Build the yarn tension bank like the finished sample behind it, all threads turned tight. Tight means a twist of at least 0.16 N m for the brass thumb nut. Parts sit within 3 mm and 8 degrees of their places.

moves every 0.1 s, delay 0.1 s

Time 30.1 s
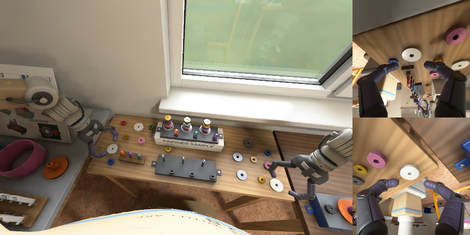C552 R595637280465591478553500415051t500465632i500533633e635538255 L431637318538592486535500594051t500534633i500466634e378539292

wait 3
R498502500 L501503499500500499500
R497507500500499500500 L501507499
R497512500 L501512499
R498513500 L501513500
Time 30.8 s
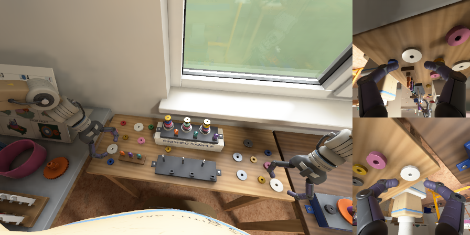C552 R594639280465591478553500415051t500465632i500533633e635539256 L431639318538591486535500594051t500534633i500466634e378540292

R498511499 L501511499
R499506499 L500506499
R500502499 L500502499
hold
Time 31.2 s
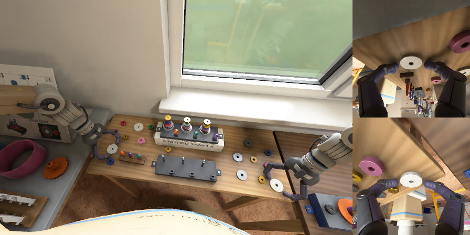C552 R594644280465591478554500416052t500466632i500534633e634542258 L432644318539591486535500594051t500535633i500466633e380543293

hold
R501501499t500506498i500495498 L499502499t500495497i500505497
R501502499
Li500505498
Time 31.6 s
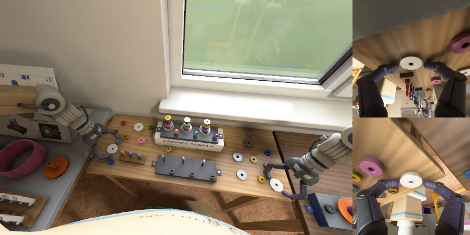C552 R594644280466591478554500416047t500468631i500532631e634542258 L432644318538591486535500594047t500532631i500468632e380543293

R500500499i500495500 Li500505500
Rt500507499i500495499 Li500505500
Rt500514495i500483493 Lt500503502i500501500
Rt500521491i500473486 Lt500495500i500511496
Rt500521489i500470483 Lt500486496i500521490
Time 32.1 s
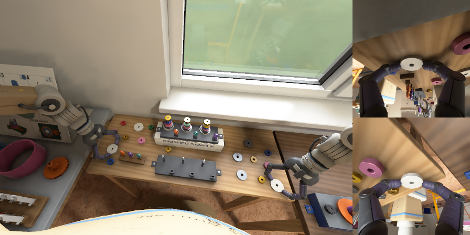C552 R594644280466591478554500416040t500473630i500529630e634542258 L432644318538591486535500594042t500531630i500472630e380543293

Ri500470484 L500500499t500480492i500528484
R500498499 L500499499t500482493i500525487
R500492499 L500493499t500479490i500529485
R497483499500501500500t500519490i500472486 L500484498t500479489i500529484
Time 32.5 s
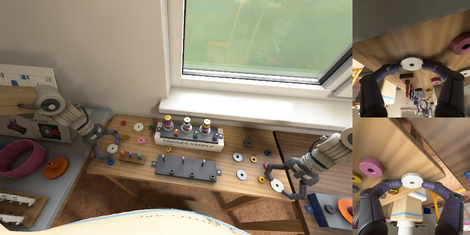C552 R594644280466591478554500416039t500474630i500529630e634542258 L432644318538591486535500594038t500529631i500474629e379543293

R484476503500507500500t500516492i500477490 L500470498500497500500t500482490i500525488
R470474507500513500500t500512494i500483494 L503460498500494500500t500485492i500519492
R460476510500517500500t500510495i500486495 L513458496500492500500t500488493i500515494
R455479512500519500500 L525461493499491500500t500487493i500519492
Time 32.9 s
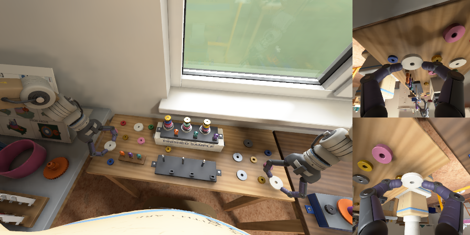C552 R587636282464591482545500411038t500474630i500529630e635539256 L432633318539591488530500595038t500529631i500474630e376538290

R453481513500519500500i500485494e492497515 L537473490499490499500t500485492i500522490e505490508
R453482513500519501500t500510495i500483493e489496519 L545485488500490499500t500483491i500525487
R453482513500519501500t500509496i500485494 L550493487500491500500t500481490i500527485
R453483512500519501500t500512495i500482493 L550497486500491500500t500479488i500530482
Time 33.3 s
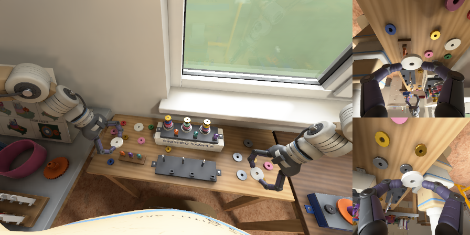C552 R568628288461592493519500402038t500474630i500529631e632538262 L447622314540591494516500599038t500529631i500474631e377534291

R452484511500519500500t500509496i500485494 L550498486500490499500i500530483
R452485511500519500500 L549498487500490499500
R452488510500519501500t500511494i500482492 L547498487500490499500
R452492509500519501500t500509496i500485494e462499533 L546499487500490500500e544502525
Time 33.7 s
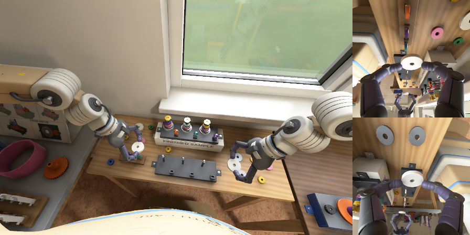C552 R547622294460592504491500400038t500474630i500529631e622538274 L468621309541591499503500600038t500529631i500474630e390536302

R456499506500517500500t500510495i500483493e459501531 L541500488500492500500e544501521
R464506504500514500500t500512494i500480491e464505524 L532502491500494500500
R476508502501510501500t500514493i500477489e475511513 L522503493500495499500
R488508500501506501500t500516492i500475487e488508506 L512504496
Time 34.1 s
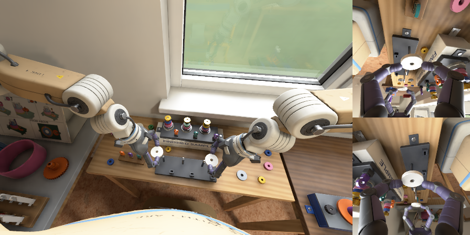C552 R529621298462592513467500406038t500474630i500529631e606538287 L486622304540591504491500600038t500529631i500474631e408537310

R496504499500503500500i500475488e496506502 L505502497500499500500
R499500499500501500500t500512494i500481492e499503500
Rt500509495i500485494
hold
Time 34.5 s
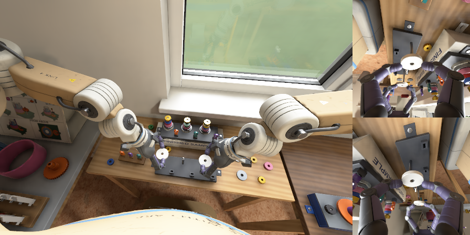C552 R525624298462591515462500408038t500475630i500529631e602541288 L489623303541591505488500599038t500529631i500474631e412538312

hold
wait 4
R501501501 L500502500
R502503503 L500506500
R502506503 L500509499
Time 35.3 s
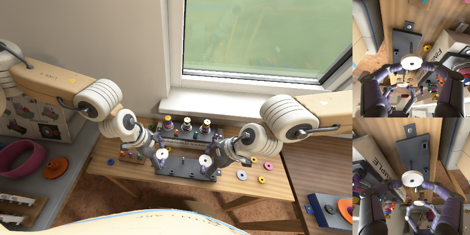C552 R526624299462591516462500408038t500474630i500529631e603541288 L489624303541591505488500599038t500529631i500474631e412538312

R501509500500501500500 L500510499
R501516499t500510495i500483493 L500515499
R501521499 L500520499
R501524499t500509496i500484494 L500524499
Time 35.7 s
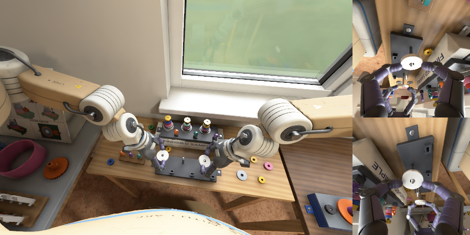C552 R526629300463591516461500408038t500475630i500529631e603545288 L489629304541591505488500599038t500528631i500474631e412543311

R501523499t500511495i500482492 L499523499
R501518499t500513494i500478490 L499518499
R501511499t500515493i500476488 L499510499
Rt500517492i500473486 L499505499
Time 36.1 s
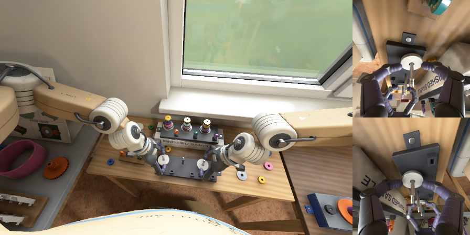C552 R526638299462591516461500408038t500475630i500529631e603552286 L489639304541591505488500599038t500528631i500474631e412550310

R500500499t500519490i500470483
Rt500519489i500469482
Rt500518490i500471484
Rt500514493i500478490 Lt500484492i500524488
Rt500505498i500492498 L500499499t500494497i500509497
R500497499t500499500i500501500 L500498499t500501500i500499500
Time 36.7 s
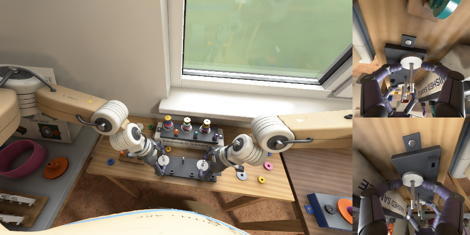C552 R526640300463591516461500408038t500475630i500529631e603553286 L489640304541591505488500599038t500528631i500474631e412551310

R500492499t500497500i500503501 L500492499t500503500i500497500
R500484499500502500500t500495500i500505502 L497486499500502502500t500506500i500494500
R500471499500506500500t500494500i500503501e500479505 L486482500500506506500i500494500
R503460501500510500500i500501499e500468506 L474480502499510509500t500502500
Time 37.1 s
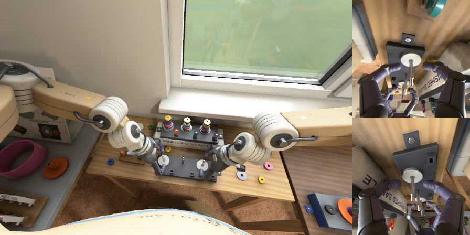C552 R526635299463591516459500409044t500471630i500532632e603551286 L488636303539592504490500600045t500532630i500470631e412549310

R516463506500512500500t500497500e510470498 L466483503499512511500
R530473513500513499500i500499499 L462488503500513512500
R541489518500514500500 L464491502501513512500
R544505519500514500500 L469493502501511510500e498483499
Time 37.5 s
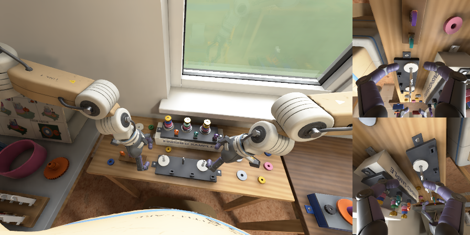C552 R535622304467591523443500418048t500468630i500532631e608540286 L473631305524597498508500600049t500533630i500467631e409539311

R547513520500514500500 L478495501501508508500
R546514520500513500500 L486497500500505505500i500501500
R544515519500513500500 L494498500
R543514519501514500500
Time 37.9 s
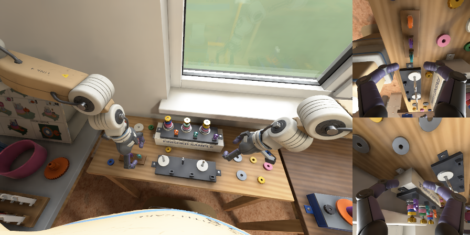C552 R555628313472591529428499431048t500467630i500532631e620542275 L464630306515599497518500598048t500533630i500468631e407534310

R541514518501513499500 L499499499
R538512517501512499500
R532510514500510500500
R527508512500508500500
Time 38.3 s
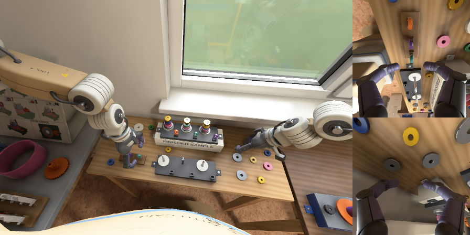C552 R572635321478591534416500445048t500467630i500532631e627545268 L464630306514599497518500598048t500533630i500468631e407534310

R521507509501507499500
R516505507501506499500
R511502505
R506501502500502500500
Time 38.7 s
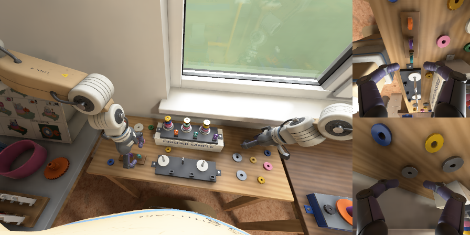C552 R581638325481591536411500453048t500467630i500532631e628547265 L464630306514599497518500598048t500533630i500468631e407534310

hold
hold
R499498499
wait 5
R498502500t500501500i500498499 L500502499501500501500t500489500i500511500
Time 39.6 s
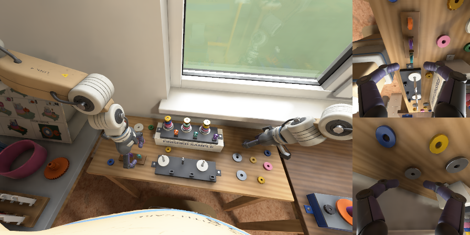C552 R582638325482591536411500455048t500467630i500532631e629547265 L464630306514599497518500598048t500533630i500468631e407534310

R497507500t500504500i500494498e496502506 L500507499
R497511499t500501500i500497499 L500511498i500512499
R498512499i500501501 L499513499500501500500i500506499
R498510499i500503501 L499510499
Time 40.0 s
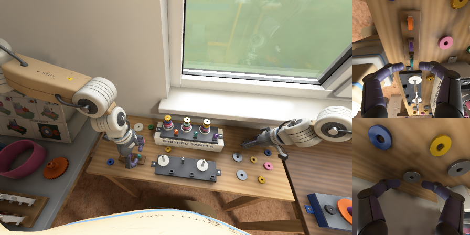C552 R581641325482591536411500455042t500470630i500528630e627547266 L464633306513599498519500598026t500522631i500479631e408535311

R499506499 L499506499t500499500
L500502499t500498499i500501500
R500500499 Lt500500499i500504499
Lt500496497i500509496
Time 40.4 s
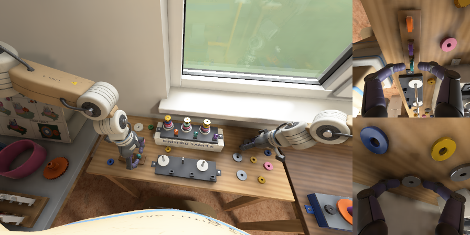C552 R581644326482591536411500455046t500469630i500531631e627549267 L464636306513599497519500598023t500521630i500481630e409538311

Lt500498499i500503499
Lt500496501i500504501
Lt500497502i500502503
L499500499t500497501
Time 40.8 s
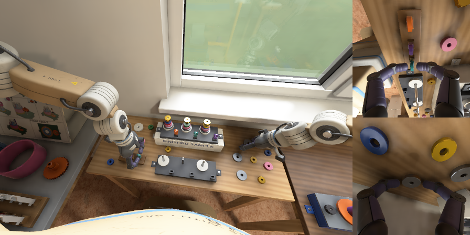C552 R581644326482591536411500455046t500469630i500531631e627549267 L464636306513599497519500598014t500517629i500486630e409538311

Lt500496500i500504500
Lt500496500i500505500
Lt500496500i500505500
Lt500496500i500505500
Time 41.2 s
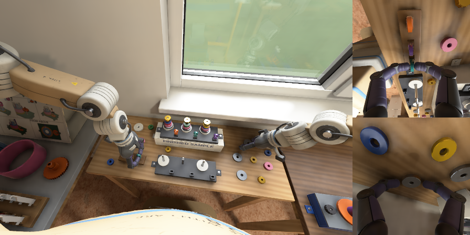C552 R581644326482591536411500455046t500469630i500531631e627549267 L464636306513599498519500598005t500513630i500491631e409538311

Lt500498498i500505497
R499498499 Li500505496
Lt500496498i500507496
hold
Lt500495498
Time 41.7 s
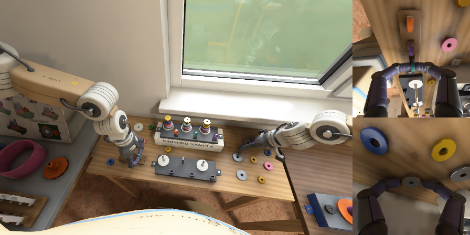C552 R581644326482591536411500455046t500469630i500531631e627549267 L464636306513599498519500598003t500512630i500492630e408538311

L500498499i500508496
L500492499
L501485498t500494497i500510495
L511478491500499500500
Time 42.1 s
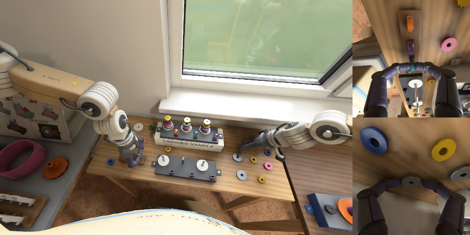C552 R581644325482591536411500455046t500469630i500531630e627549267 L464635306513599497519500598003t500512630i500492631e408537311

L522476484t500493496i500511493
L535479481500499500500t500492495i500512492e538486509
L543485479500499500500e550491509
L548489481500499500500t500491495i500514491e554494506
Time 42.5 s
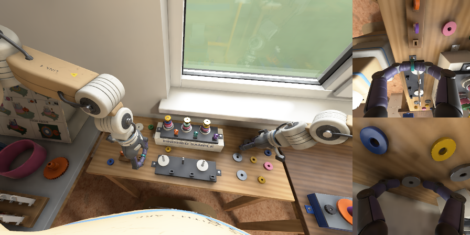C552 R581644326482591536411500455046t500469630i500531631e627549267 L473626301513599498518500598003t500512630i500492631e417532313

L550492484500499500500e554497500
L551493487t500490494i500515490
L549494489500498499500t500489493i500516489
L548499490
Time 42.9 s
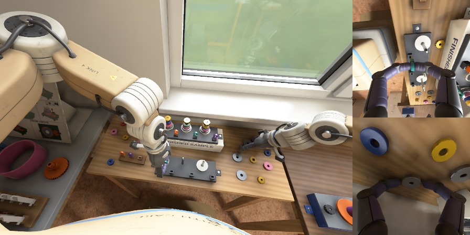C552 R581645325482591536411500455046t500469630i500531630e626550267 L494623294513599498517500599003t500512630i500492631e441530313

L546506490500499499500t500488493i500518488
L535514492
L522520494500499499500t500488492i500519486
L510518497
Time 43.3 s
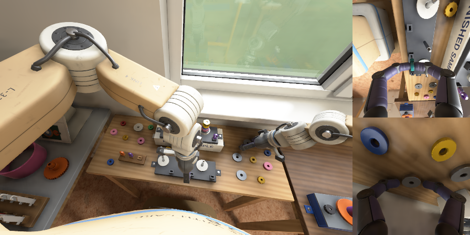C552 R581645326482591536411500455046t500469630i500531630e626550267 L513626290513599498515500599003t500512631i500492632e458534309

L503512499t500487491i500521485
L499505500501500500500
L498501499501500500500t500486490i500522483
L499499499
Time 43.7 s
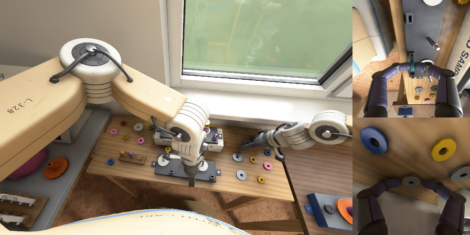C552 R581644326482591536411500455046t500469630i500531630e626550267 L516632289513599498514500599003t500511631i500492632e462538307

Lt500485489i500523482
hold
Lt500484488i500524480
hold
Lt500483488i500526479
hold
Lt500482487i500527478
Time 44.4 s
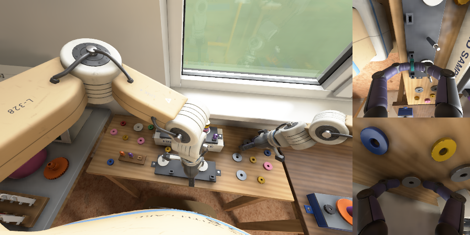C552 R581645326482591536411500455046t500469630i500531630e626550267 L516632289513599499514500599003t500511631i500492632e462538307

Lt500482486i500527476
hold
Lt500481485i500528475
hold
L498499499
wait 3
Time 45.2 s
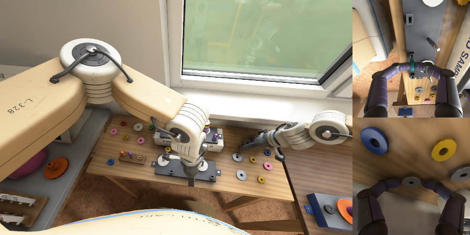C552 R581645326482591536411500455046t500469630i500531630e626550267 L515632289513599499514500599002t500511631i500492632e461538307

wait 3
L498501499501500499500
L498504499
L498506499
L499507499
L498507499
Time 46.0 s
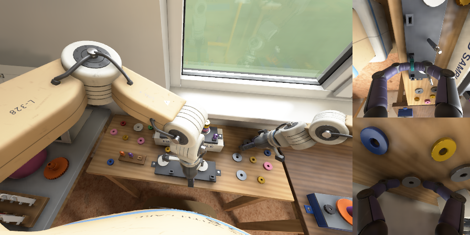C552 R581644326482591536411500455046t500469630i500531630e626550267 L515634289514599499514499599002t500511631i500492632e461540307

L498505500
L498502500i500529474
hold
hold
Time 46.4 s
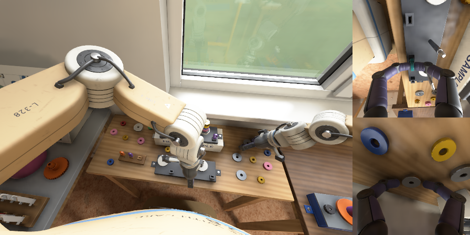C552 R581645326482591536411500455046t500469630i500531630e626550267 L515636289514599499514499599003t500511631i500492632e461541307

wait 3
Lt500490494i500517489
L498499499t500500499i500501500
Lt500502500i500498500
L499497500t500504500i500496500
L499492500t500510500i500487500
L498485500t500508499i500489499
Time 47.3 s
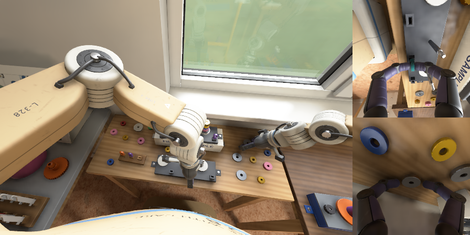C552 R581645326482591536411500455046t500469630i500531630e626550267 L515636289514599499514499599005t500513631i500491632e461541307

L491474501500500501500t500504499i500493499e492478504
L481465503500501502500
L466472508500501503500t500499500
L454485512500501503500t500499500
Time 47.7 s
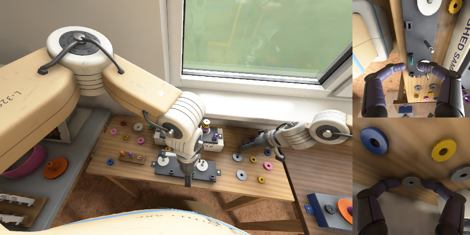C552 R581644326482591536411500455046t500469630i500531630e626549267 L509624291512599500515498599022t500520630i500481631e454530310

L449498513500501503500
L447503514500501503500
L447506514500501503500
L447506513500501503500e456497502
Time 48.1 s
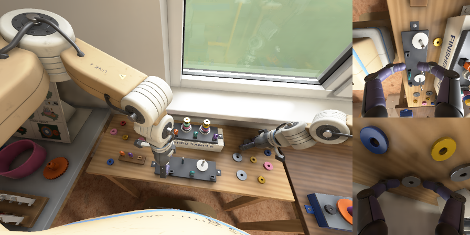C552 R581644326482591536411500455046t500469630i500531630e626549267 L491623296509600500516499599021t500519630i500481631e440529313

L446506513500501504500e457497499
L448505513500501504500
L448506513500501503500
L449506513500501503500
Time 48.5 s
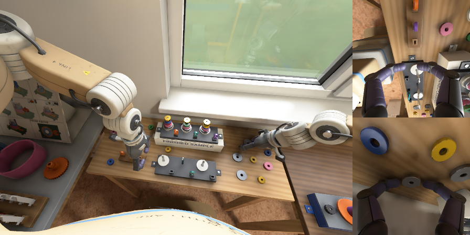C552 R581644325482591536411500455046t500469630i500531630e627549267 L468626302505600500517500598021t500519630i500481631e420529313

L456505511500501503500
L463504509
L474502506501500502500
L484500504
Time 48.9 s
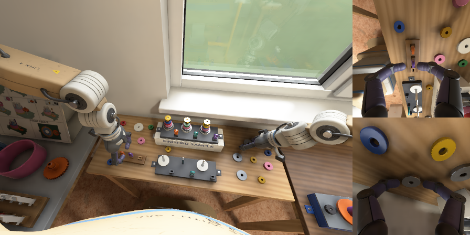C552 R581644325482591536411500455046t500469630i500531630e627549267 L448629308501600499518500598021t500519630i500481631e402530308

L493499501
hold
L500499499
hold
hold
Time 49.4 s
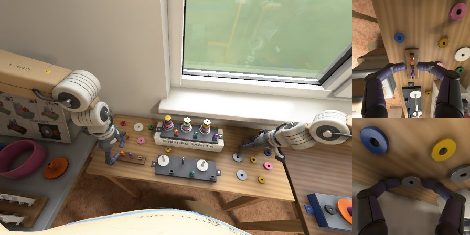C552 R581644326482591536411500455046t500469630i500531630e627549267 L445629309500600500518500598021t500519630i500481631e400530307

hold
L500499499
L501499499
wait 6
L499503500500501500500
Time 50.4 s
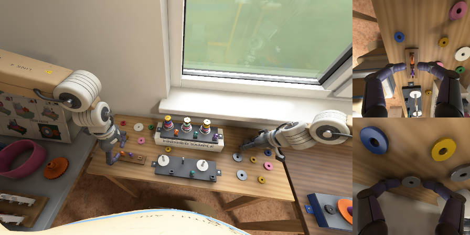C552 R581644325482591536411500455046t500469630i500531630e627549267 L446629309500600500518500598021t500519630i500481631e401530308

L499508500
L500512499
L500513499
L500510500500500500500
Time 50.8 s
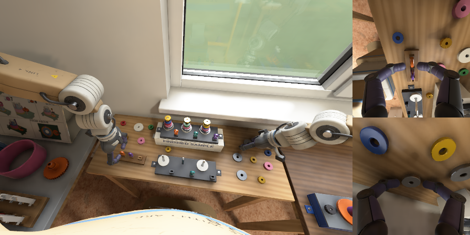C552 R581644325482591536411500455046t500469630i500531630e627549267 L446633309500600500519500598021t500519630i500481631e401533308

L500506499
hold
hold
hold
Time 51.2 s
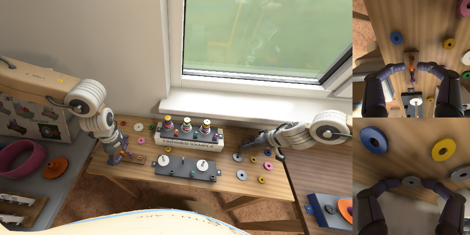C552 R581644325482591536411500455046t500469630i500531630e627549267 L446636309500600500519500598021t500519630i500481631e402535308

L499499499t500495500i500505500
L499500499e503498501
Li500505500
Lt500497500i500505500
Li500505500
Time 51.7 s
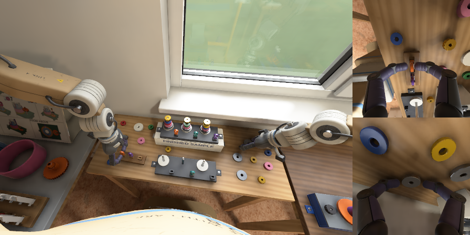C552 R581644325482591536411500455046t500469630i500531630e627549267 L446636309500600500519500598011t500514630i500486631e402534309

Lt500497500i500505500
Lt500497500i500505500
Lt500496500i500505500
Lt500498498i500505497
Li500505496
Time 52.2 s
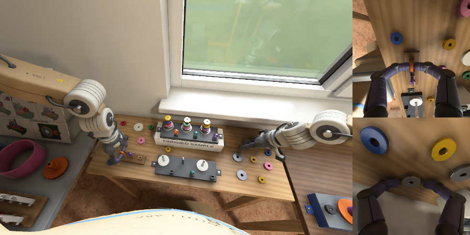C552 R581644325482591536411500455046t500469630i500531630e627549267 L446636309500600500519500598004t500512630i500491631e402534309

Lt500497498i500507496
L500499499t500496498
L500492499t500495498
L501484499i500508496
